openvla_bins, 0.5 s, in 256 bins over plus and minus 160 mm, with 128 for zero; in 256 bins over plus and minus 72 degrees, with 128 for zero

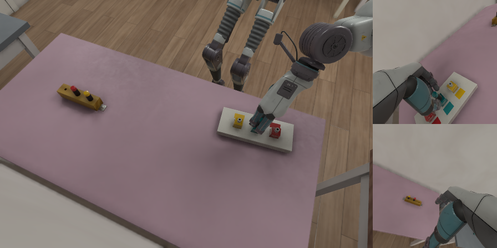R -319 -539 566, 1 47 88, -60 70 -37, 119, tips 21 -14 152, 30 130 154, 6 130 155. L 231 -14 647, 0 47 88, 60 -71 38, 24, tips 21 -36 153, 33 -80 154, 9 -80 154. Camera 648, -1 -48 -88

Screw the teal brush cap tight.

128 128 128 128 128 128 255 128 128 128 128 128 128 128 128 128 126 127 129 128 85 50 50 128 128 128 128 128 128 128 128 128
